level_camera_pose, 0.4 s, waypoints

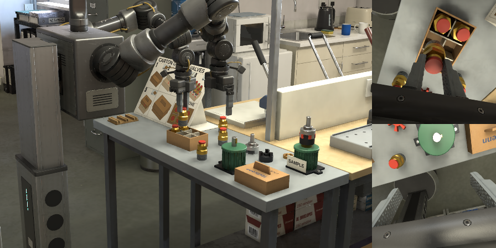R 116 523 1937, 0 100 0, 55 0 -83, 110. L -8 597 2204, 0 100 0, 63 0 78, 27. Base. Camera 754, 0 29 96, 100 -1 0
R529631734500600500555500417110 L498649801500600500563500578027 B500500500

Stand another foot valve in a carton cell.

L498656801500600499563500578000
